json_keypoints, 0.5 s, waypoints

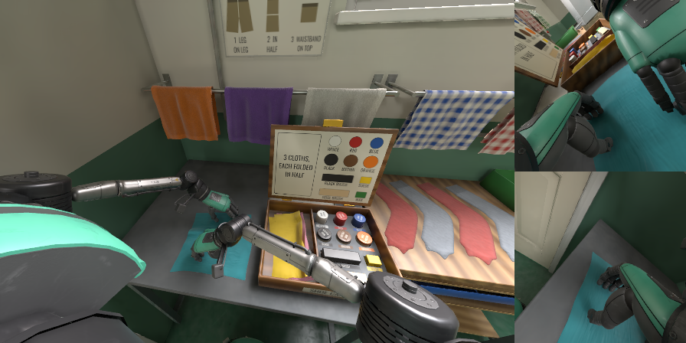R 269 310 16, 0 4 -100, -25 97 4, 50, tips 15 15 124, 21 79 126, 4 79 125, -13 80 122, -28 82 109. L 419 353 16, 2 -4 -100, -33 94 -5, 50, tips 15 -15 124, 21 -79 125, 4 -80 125, -12 -80 121, -28 -82 109. Base. Head 26 35. Camera 102 38 593, 70 36 -62, 44 -90 -2
{"right": {"points": [269.1, 305.2, 136.0, 277.4, 275.9, 14.8, 260.1, 343.5, 17.4], "thumb": [15.2, 14.5, 124.1], "index": [21.0, 79.3, 125.5], "middle": [3.9, 79.4, 125.1], "ring": [-12.8, 80.4, 121.9], "little": [-27.5, 81.7, 109.1]}, "left": {"points": [417.0, 358.6, 136.1, 407.6, 386.2, 14.5, 430.5, 320.5, 17.8], "thumb": [15.2, -14.7, 124.1], "index": [20.7, -79.2, 125.4], "middle": [4.0, -79.7, 125.4], "ring": [-12.1, -80.1, 121.2], "little": [-27.5, -82.2, 109.3]}, "base": [0.0, 0.0, 0.000], "head": [0.451, 0.619]}

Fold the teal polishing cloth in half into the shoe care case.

{"right": {"points": [269.1, 304.6, 131.1, 277.6, 274.8, 10.0, 260.3, 342.6, 12.3], "thumb": [15.4, 14.1, 124.1], "index": [20.9, 79.7, 125.5], "middle": [3.9, 79.5, 125.1], "ring": [-12.8, 80.2, 121.8], "little": [-27.5, 81.7, 109.6]}, "left": {"points": [415.5, 359.7, 131.6, 406.0, 387.5, 10.1, 429.1, 321.3, 13.4], "thumb": [15.4, -14.1, 124.2], "index": [20.7, -79.0, 125.4], "middle": [4.0, -79.6, 125.5], "ring": [-12.1, -80.1, 121.3], "little": [-27.5, -82.3, 109.3]}, "base": [-0.1, 0.1, 0.000]}
